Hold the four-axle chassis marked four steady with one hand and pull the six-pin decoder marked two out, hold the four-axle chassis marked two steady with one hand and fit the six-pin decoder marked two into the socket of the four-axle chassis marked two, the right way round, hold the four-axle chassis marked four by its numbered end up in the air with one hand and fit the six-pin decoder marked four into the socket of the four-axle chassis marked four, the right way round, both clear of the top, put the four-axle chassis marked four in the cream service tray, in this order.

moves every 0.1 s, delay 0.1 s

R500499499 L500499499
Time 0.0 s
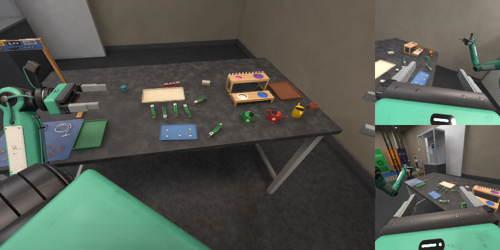C546 R597562321419507558558491581110e623627230 L436576357598507520521487403110e390638281

R500497499 L500497499
R500492498e500493500 L500492499e500493501
R500486498e499486499 L500486498e501486500
R500480498e500481500 L500480498e500480500
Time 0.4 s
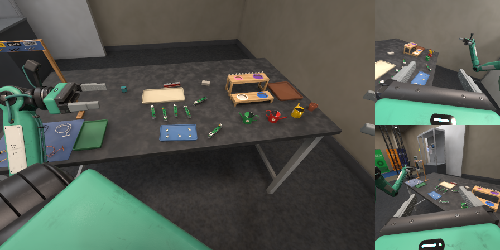C546 R597561321419507558558491581110e623626230 L436576357598507520521487403110e390638281

R500475498e501478502 L500475498e498478502
R500474499e502476503 L500473499e498477504
R500477499e501478501 L500477499e499478502
R500480499e500480500 L500479499e500480500
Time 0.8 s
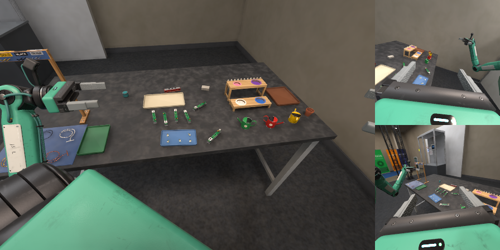C546 R597560321419507558558491581110e624627230 L436574357598507520521487403110e390639282

R500480498e499480500 L500479498e500480500
R500480498e499480500 L500479498e500480500
R500478499e500479501 L500479499e500479501
R500479499e500480501 L500479499e500480501
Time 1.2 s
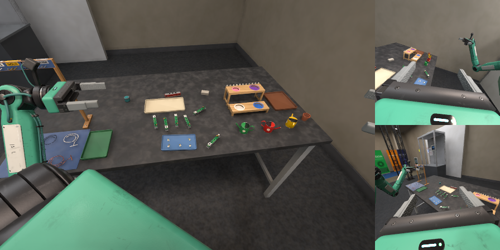C546 R597560321419507558558491581110e624626231 L436574357598507520521487403110e390638282

R501480499e500480500 L500479499e500480501
R501480498e500480500 L500479498e500480500
R500479498e499480500 L500480498e501480500
R500482498e498481499 L500482499e502481499
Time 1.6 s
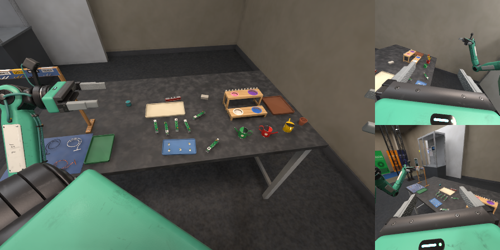C546 R597560321419507558558491581110e623626230 L436574357598507520521487403110e390638282

R500487499e497485498 L500487499e503484497
R500494499 L501493498
hold
L500499499
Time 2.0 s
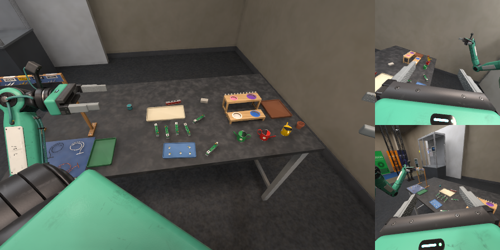C546 R597562321419507558558491581110e623627230 L436576357598507520521487403110e390639281

hold
R500498498
R500499498
R497506503499499495500 L502500499505500503500
R493516510498498489497 L505503499510501507500
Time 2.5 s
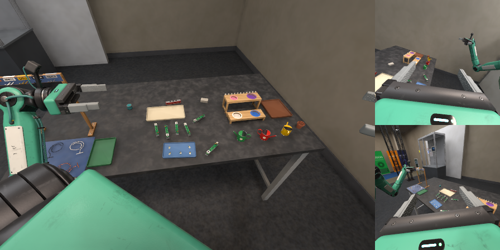C546 R597563322419510557557490582110e623626230 L436576357598508520521490403110e390639281

R488526519497497484500 L510509500515502511500
R483536526496496481483 L515514501519502514500
R479543532495495480500 L521519502522504517500
R477548535495493480483 L526524502525505519489
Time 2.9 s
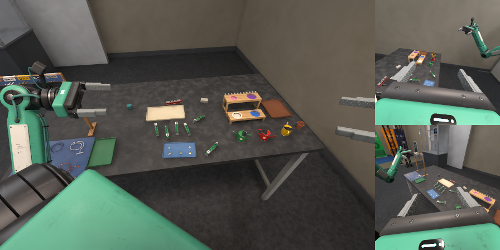C546 R590578333421535551547481586090e625621236 L443583358595523520516521404110e392639283

R477549537495493480500e492490530 L529526502526507520500
R477550537494493481483e488489533 L530527502525508520492
R477549536494492481500e487487535 L531528503524510520500
R478549536494491481483 L532530503524511520491
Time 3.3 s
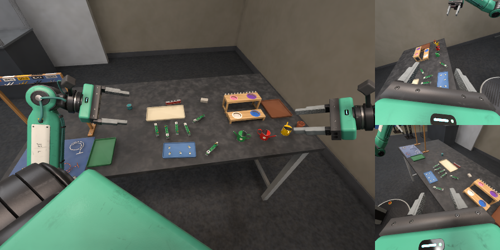C546 R579601350430561537530478593055e621616250 L456595359588542522492558419091e393640285

R478548536494490482500 L532530503523512520500
R478548536494490483483 L533530503522513520491
R478548536493490483500 L534531503522515520500
R478546535492489483497 L534531503521516520491
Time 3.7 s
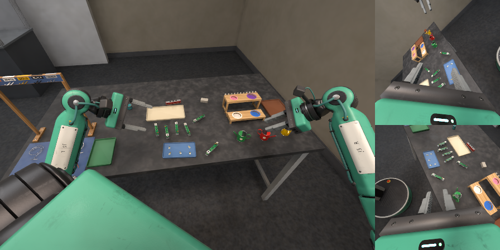C546 R571620364442578522511481598021e612608267 L469608361578558522462573443073e392638288

R480542532492489485500 L534532503520517520500
R483537528493489486500 L534533504519518520491
R487529521493490488500 L535533504518519520500e504489533
R491521515494491489500 L536533504517520520491e511491536
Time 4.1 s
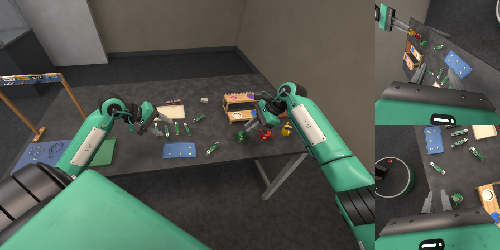C546 R563638378458591502491494599018e594595285 L484623363564573523429568481055e391633300

R495511507496494493500 L536533504515521520500e517493537
R498502501499498497500 L536534504514522520492e524495537
L537536504513523520500e530498535
L538537504512523520500e535500533
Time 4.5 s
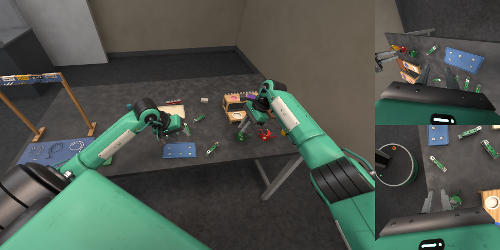C546 R561643381466594494483500599018e587590290 L500638365547585523412543521038e401631315

L538538506510524519500e540501530
L537538507509524519500e543501527
L533537506507522517500
L530535505505519515497e534492525
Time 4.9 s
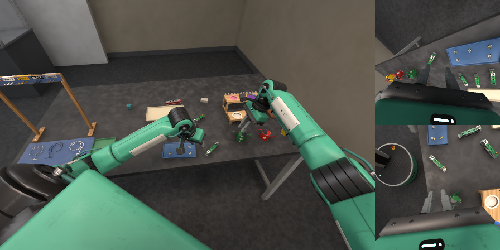C546 R561643381466594495484500599018e587590290 L516656369529593523418512556038e418631326

L524531505503512510500e525490522
L518525506502505504500e515490517
L510515504e507493510
L503504501
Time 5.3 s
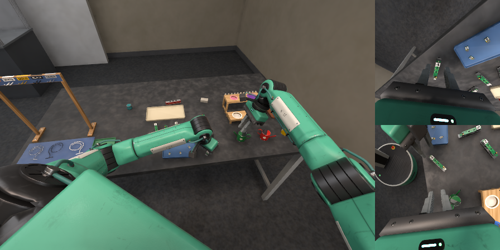C546 R561643381466594495484500599018e587590290 L525669372521595523427499569035e425627333

hold
hold
hold
L500500499
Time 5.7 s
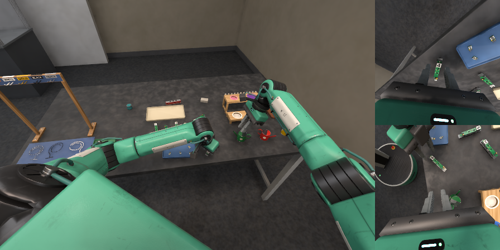C546 R561643381466594495484500599018e587590290 L526669372521595523427500568035e425627334

hold
hold
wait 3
R500498497 L500498498
R500497496 L500497498
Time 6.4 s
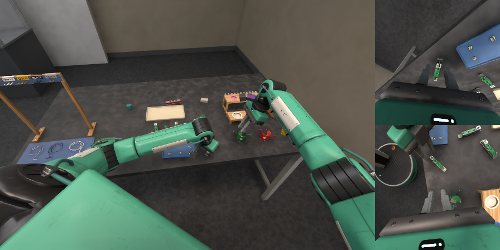C546 R561643381466594495484500599018e587591290 L525669372521595523427500568035e425627333

hold
hold
hold
R500499498 L501503501
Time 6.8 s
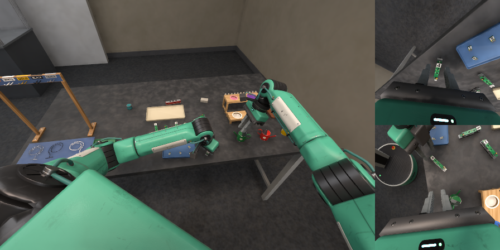C546 R561642380466594495484500599018e588591290 L525669372521595523427500568035e425627334

L502507503
L503509504
L503509504500500500493
L502509502
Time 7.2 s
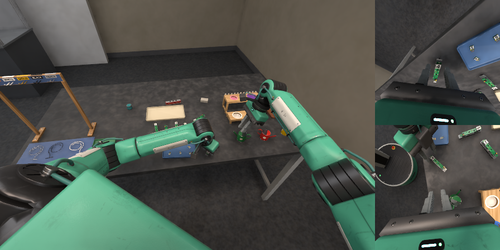C546 R561642380466594495484500599018e588591290 L526674374521595523427500568028e426627333

L501508500501500500493
L500507499
L500504499
L501501499
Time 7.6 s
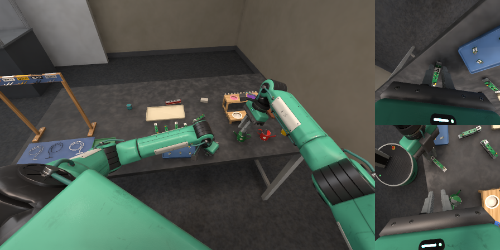C546 R561642380466594495484500599018e588591290 L526677374521595523427499568021e426628333

L501500499
hold
L500499499500500500479
hold
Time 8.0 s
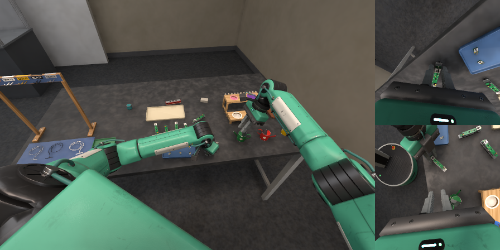C546 R561642380466594495484500599018e588591290 L527677374521595523427499568020e427628333

hold
hold
hold
hold
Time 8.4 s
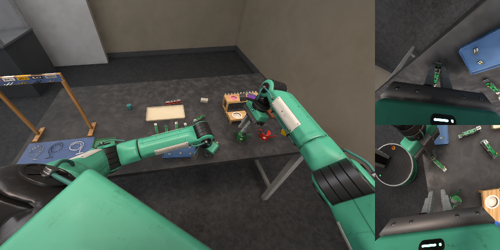C546 R561642380466594495484500599018e588591290 L527677374521595523427500568014e426628333

R493506497 L499487499500501500500
R484513496 L498475499500504500500
R477518495 L497471499499511500500e496489509
R475519495 L495472499499519501500e494486511
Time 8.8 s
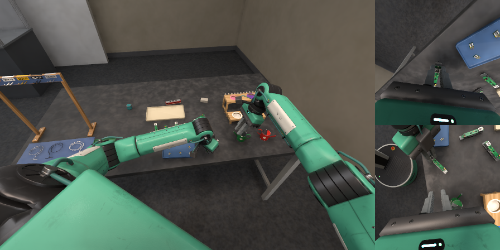C546 R553649379466594495484500599018e585594289 L525667374523595520436500577014e425625335

R476518495 L496476499499525501500e492481514
R480514495 L497482499499526500500e490473519
R489507496500500500500 L499489499500520500500e491472518
L501494499500513499500e494470519
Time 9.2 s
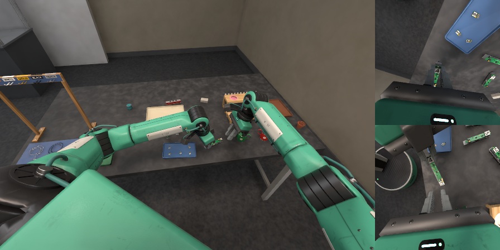C546 R546654378466594494484500599018e581598289 L524661374527596511462500593014e420614342

L502496498500510499500e495457525
L502496498500510499500e498442531
L501497499500509500500e504435531
L502499500500506500500e510442525
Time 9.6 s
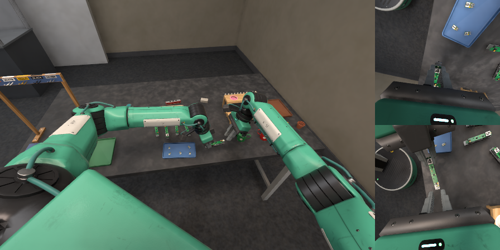C546 R546654378466594494484500599018e581598289 L525661374530595507478500598014e419591354

L504501499500505499500e517448520
L507502496499506499500e526443519
L503500501500505500500e531439516
Re494499502 L498499505e522458509
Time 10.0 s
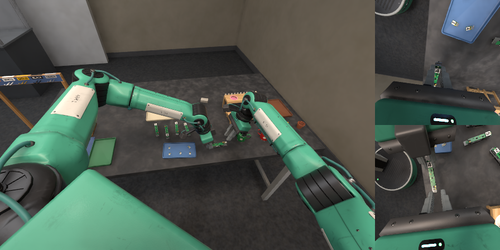C546 R546655378466594494484500599018e581598289 L527662374531595504485501599014e429567362

hold
L498500498
hold
hold
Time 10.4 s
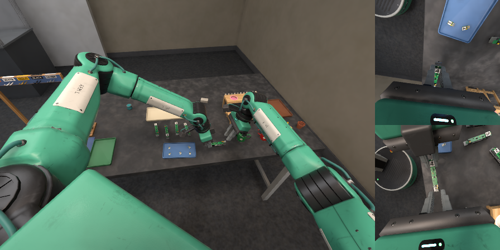C546 R546654378466594494484500599018e581598289 L526662375531595504485501599014e430562363

hold
L502499498
R501499498
L501499498
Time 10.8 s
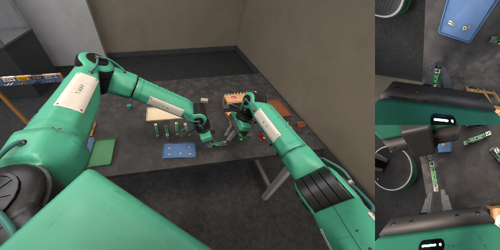C546 R546654378466594494484500599018e581599289 L527662375531595504485501599014e431562363

R501499498
hold
L500498498
R498501497
R495505496
R494509495499500500500
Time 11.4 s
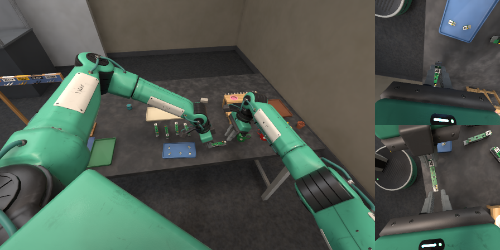C546 R546656378466594494484500599018e580599288 L527662374531595504485501599014e431562363

R495510495
R497509496500501500497
R499507497
R500504498
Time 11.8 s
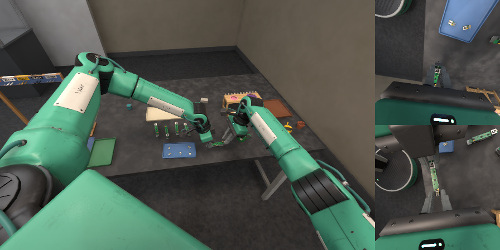C546 R544660377466594494484501599015e579601288 L527662374531595504485501599014e431562363

R500501498
hold
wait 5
R499498498
hold
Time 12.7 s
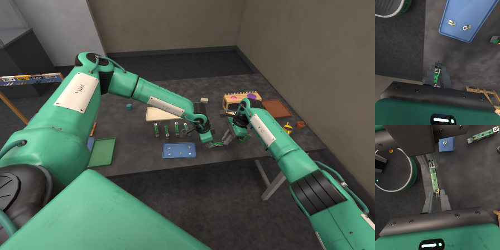C546 R544661377466594494485501599015e578601288 L527662374531595504485501599014e431562363

hold
hold
R500499498500500500485
hold
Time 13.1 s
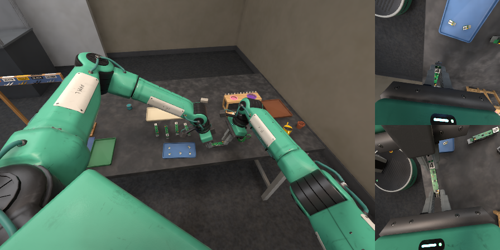C546 R543661377466594494484501599013e578601288 L527662374531595504485501599014e431562363

hold
hold
R501498499
R503498499
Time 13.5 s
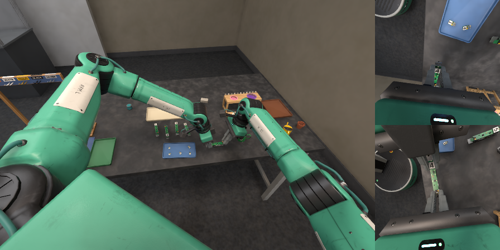C546 R544661377466594494484501599008e578601288 L527662375531595504485501599014e431562363

R504498499
R506499499
R508499499
R508498499
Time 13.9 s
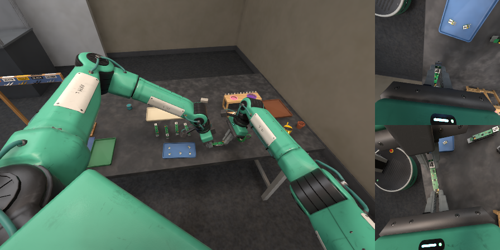C546 R546661377466594494484501599007e579600288 L527662374531595504485501599014e431562363

R508497499
R507495499
R507494499
R506493499
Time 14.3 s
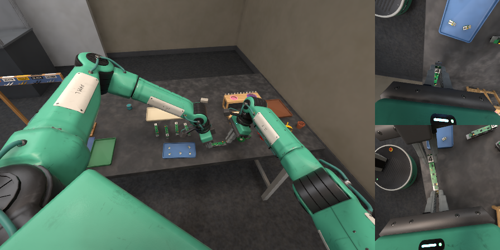C546 R549659378466594494484501599007e580599289 L527662374531595504485501599014e431562363

R504493498
hold
R500498498
hold
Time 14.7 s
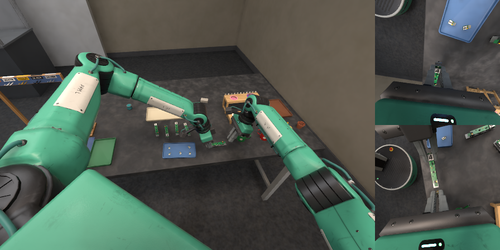C546 R550658378466594494485501599007e581599289 L527662374531595504485501599014e431562363

hold
R510489497500503500500 L493497500500494501500
R521480496500507499500 L486494501499488502500
R529475494501514500500 L484491504497482503500
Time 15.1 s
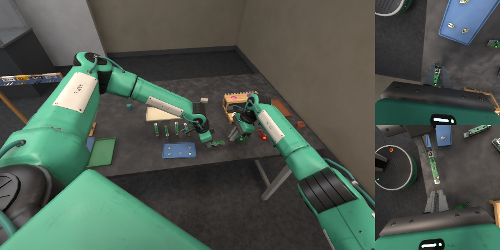C546 R554654378467594496490501599007e586599287 L524661375529596506476501597014e428561362

R532475492501519500500 L485489506496477505500
R529486491500519501500 L487488509497473505500
R520498493500515501500e514511488 L489488509498470505500e504492501
R510503496500508500500e504508494 L491489509498468505500e508492502
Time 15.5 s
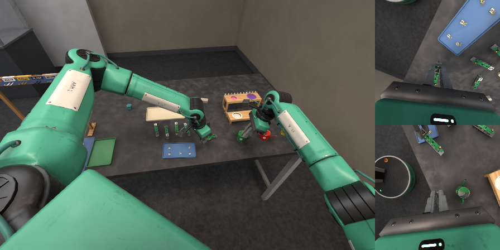C546 R565648375466594505516500599007e598603280 L517657379519598511440503580014e426558362

L495490508499467504500e511496503
L498493506500467503500e514499503
L502496504501467503500e517500503
L507499502502468503500e524503504
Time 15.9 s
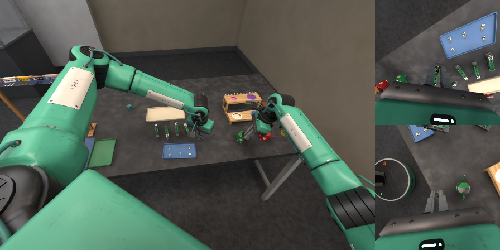C546 R566649375467594506518500598007e598604279 L516655382507598516408500540014e432557363

L512500501503468502500e527504504
R501498498 L515503498504467501500e531505504
L518508496505467501500
L522513494506468501500
